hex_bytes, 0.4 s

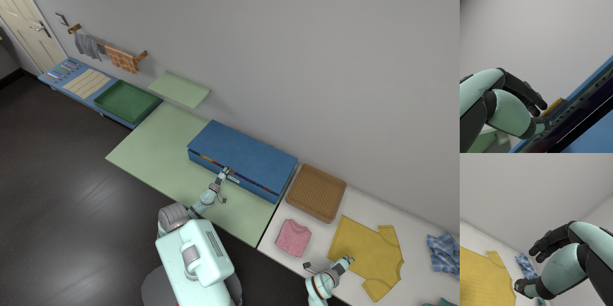R 452 1073 192, 43 87 25, 75 -50 43, 35, tips 12 16 105, 18 63 106, 3 63 105. L 1 1229 702, 47 41 78, -21 91 -36, 9, tips 13 -29 104, 18 -50 105, 4 -51 105. Base. Camera 1385, 0 83 56, 100 -1 0

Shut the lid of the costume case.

7FB80180380080080090380080080080080080080080080080992385F8847FF808ECD800800800800800800800800800800800800
